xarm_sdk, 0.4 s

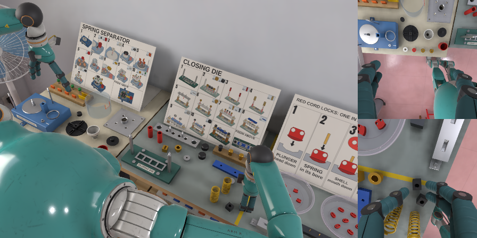R 383 -401 856, 0 0 -100, -96 -29 0, 29, tips 0 -24 146, 12 23 147, -12 23 147. L 309 320 1128, 0 0 -100, 0 -100 0, 126, tips 0 75 145, 12 -74 147, -12 -74 147. Base. Camera -233 -458 1794, 63 33 -70, 49 -87 3
right.set_servo_cartesian([382.9, -400.9, 856.2, 180.0, 0.3, -73.3])
right.set_gripper_position(198)
right.move_thumb(0.0, -23.9, 145.6)
right.move_index(11.5, 22.6, 146.5)
right.move_middle(-11.5, 22.6, 146.5)
left.set_servo_cartesian([309.1, 320.5, 1128.0, 179.9, -0.2, 0.0])
left.set_gripper_position(850)
left.move_thumb(0.0, 75.1, 145.4)
left.move_index(11.5, -74.0, 146.6)
left.move_middle(-11.5, -74.0, 146.6)
base.move(0.0, 0.0, 0.0)

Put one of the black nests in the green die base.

right.set_servo_cartesian([383.3, -398.3, 825.4, 180.0, 0.2, -74.1])
right.set_gripper_position(195)
right.move_thumb(0.0, -24.4, 145.0)
right.move_index(11.5, 22.4, 146.7)
right.move_middle(-11.5, 22.4, 146.7)
left.set_servo_cartesian([309.1, 320.5, 1127.9, 179.9, -0.2, 0.0])
base.move(-0.1, -0.2, 0.0)
